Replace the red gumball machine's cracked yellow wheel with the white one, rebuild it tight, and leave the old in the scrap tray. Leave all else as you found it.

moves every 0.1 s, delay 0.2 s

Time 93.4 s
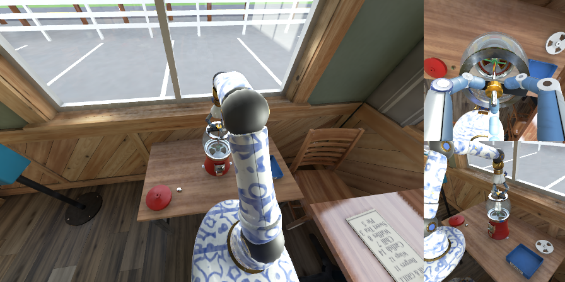C549 R507629388500600500596500471036t500474632i523514633m477513632e513546309 E493549

R500499500500550500500
R500499500500531500500
hold
hold
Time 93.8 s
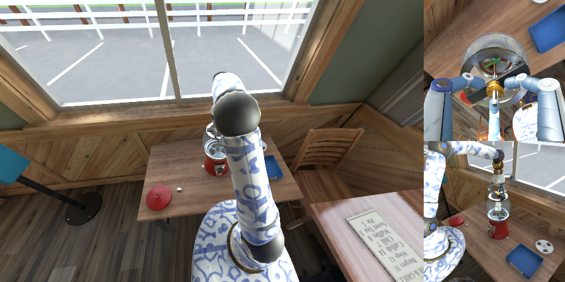C549 R507629388500600500550500413036t500474632i523514633m477513632e509547309 E493549

R500500500500500500500
hold
Rt500503500i498498500m502499500
R500500500500499500500t500508500i493495500m507496500
Rt500506500i494496500m506497500
R500500500499497500500t500503498i495497497m505497497
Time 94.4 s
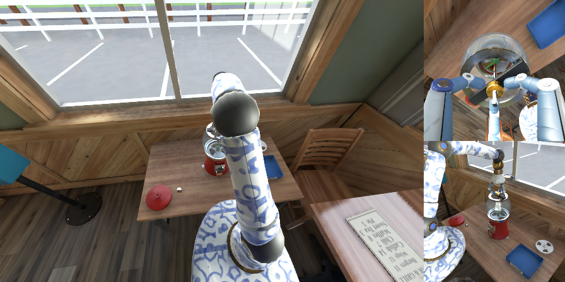C549 R507629388500600500546500411036t500474632i523513633m478513632e508547309 E493549

R500500500500495500500t500504496i491495493m509495493
R500500500500490500500t500508494i486493489m514492489
R500499500500481500500i486492490m514492490
R500499500500467500500t500508496i486492490m514493491
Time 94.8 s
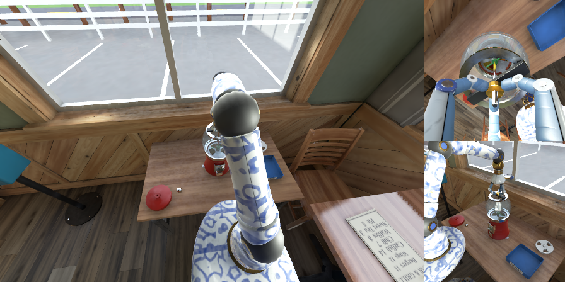C549 R507630388500600500552500414024t500481630i518510632m481510631e509547309 E493549

R500498500500455500500m515493490
R500498500500449500500t500508495
R500498500501448500500
R500498500501448500500
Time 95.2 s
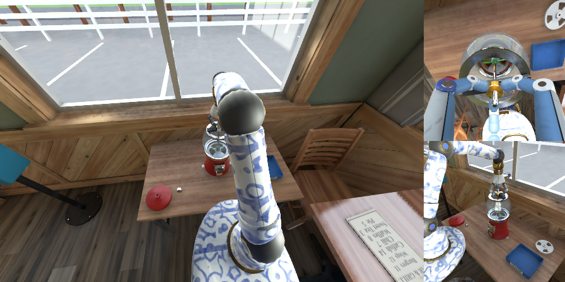C549 R507630388500600499589500454024t500481630i517510631m481510631e511547309 E493549

R501498500500448500500
R501498501500448500500
R501498501500449501500
R500498501500448501500
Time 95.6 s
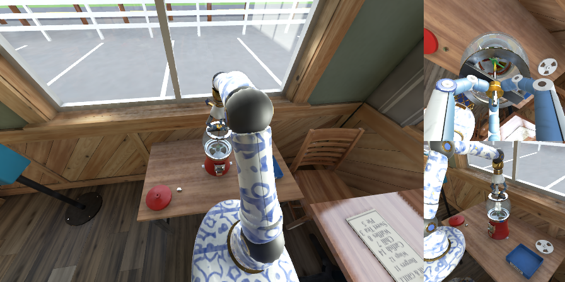C549 R507630387500600500598500521024t500481630i517510631m481510631e515546310 E493549

R500498501501448500500
R500498501501448500500
R500498501500448500500
R501498501500448500500
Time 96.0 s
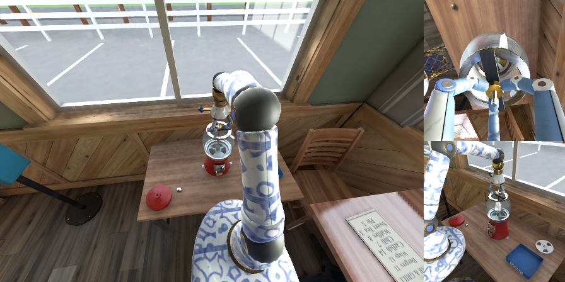C549 R507630388500600500546500589024t500481630i517510631m481509631e519546310 E493549

R500498501501448501500
R500498501501448501500
R500498501500448500500
R500498501500449500500
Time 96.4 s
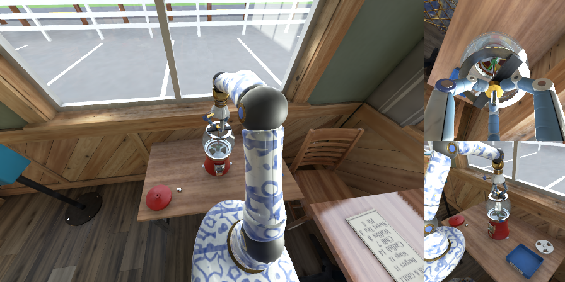C549 R507630387500600500469500595024t500481630i518509631m482509631e522546311 E493549

R500498501500449501500
R500498501501448501500
R500498501501448500500
R500498501500448500500
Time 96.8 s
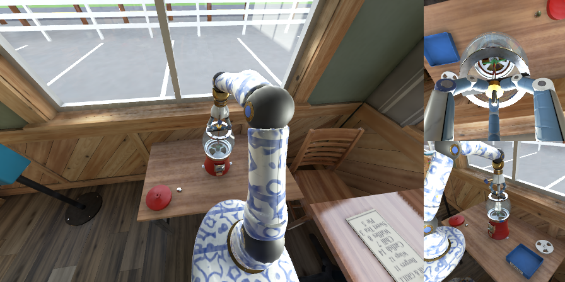C549 R507630387500600499411500546024t500481630i518509631m482509631e526546312 E493549

R500498501500447501500
R500498500500448501500
R499498500501448500500
R499498500501448500500
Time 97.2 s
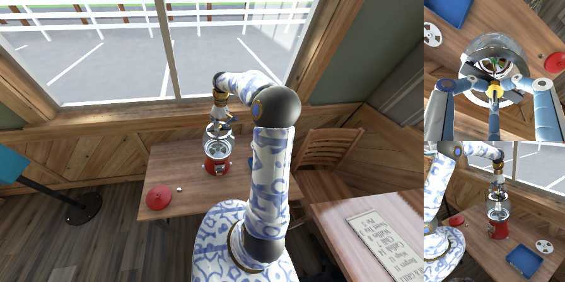C549 R507630387500600500405500469024t500481630i518509632m482510631e529546312 E493549

R500498500500449501500
R500497500500448501500
R500497500500452500500
R499498500500470500500
